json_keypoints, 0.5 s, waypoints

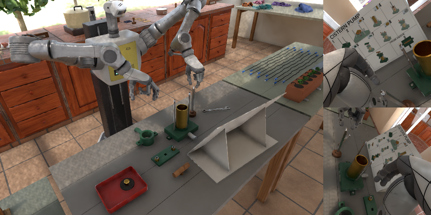R 593 -192 263, 0 1 -100, 65 76 0, 75, tips 11 5 134, 26 97 136, 7 97 135, -11 43 71. L 600 129 207, 0 1 -100, -100 2 0, 16, tips 15 -28 134, 16 -73 135, 7 -47 80, -11 -44 71. Base. Camera 1269 -652 765, -63 53 -57, 65 76 -3
{"right": {"points": [592.5, -192.3, 382.8, 561.3, -227.6, 262.5, 623.8, -155.4, 263.0], "thumb": [11.2, 5.3, 134.0], "index": [25.9, 97.0, 135.6], "middle": [7.2, 97.0, 135.3], "ring": [-10.7, 43.4, 71.1]}, "left": {"points": [600.2, 127.9, 327.3, 582.7, 129.0, 207.3, 618.2, 128.3, 207.3], "thumb": [14.9, -28.2, 134.0], "index": [16.1, -73.1, 135.1], "middle": [6.8, -46.9, 80.1], "ring": [-10.6, -43.5, 71.4]}, "base": [0.0, 0.0, 0.000]}

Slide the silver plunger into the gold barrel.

{"right": {"points": [593.9, -229.0, 385.3, 569.8, -269.8, 265.2, 618.6, -187.9, 265.4], "thumb": [11.4, 4.8, 133.7], "index": [25.6, 97.5, 135.6], "middle": [7.2, 97.6, 135.3], "ring": [-10.7, 43.4, 70.8]}, "left": {"points": [600.4, 127.3, 327.4, 582.6, 128.5, 207.4, 618.7, 127.8, 207.5], "thumb": [14.7, -28.1, 134.0], "index": [15.8, -73.4, 135.1], "middle": [6.5, -47.0, 80.1], "ring": [-9.9, -43.5, 71.4]}}
